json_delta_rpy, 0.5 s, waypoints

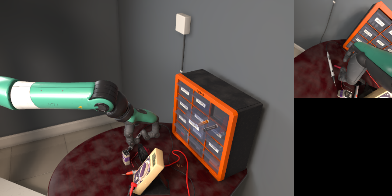R 656 273 33, 2 2 -100, 64 76 3, 12, tips 25 36 134, 26 81 136, 9 54 93. Camera 926 -356 610, -33 80 -50, 93 38 0

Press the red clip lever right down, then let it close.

{"arm": {"position": {"x": 4.8, "y": -2.5, "z": -32.2}, "rotation": {"roll": 0.2, "pitch": -0.5, "yaw": -0.5}, "thumb": {"thumb_x": 0.1, "thumb_y": 0.2, "thumb_z": 0.0}, "index": {"index_x": 0.0, "index_y": 0.2, "index_z": 0.1}, "middle": {"middle_x": 0.0, "middle_y": 0.0, "middle_z": 0.1}}}
